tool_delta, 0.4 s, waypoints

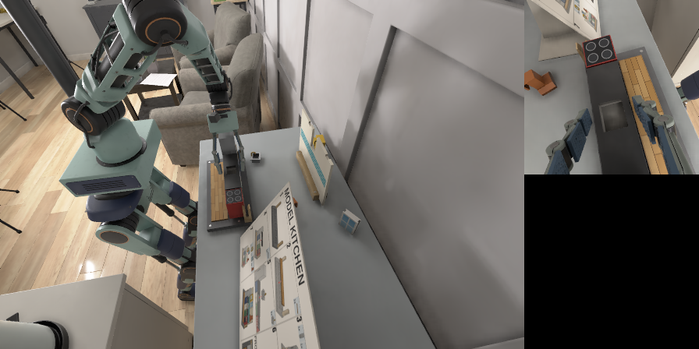R -140 576 575, 9 81 -58, -99 -1 -16, 64. Base. Camera 698, -4 73 68, 100 5 0

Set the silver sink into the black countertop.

R504498489500499501502 B500500500
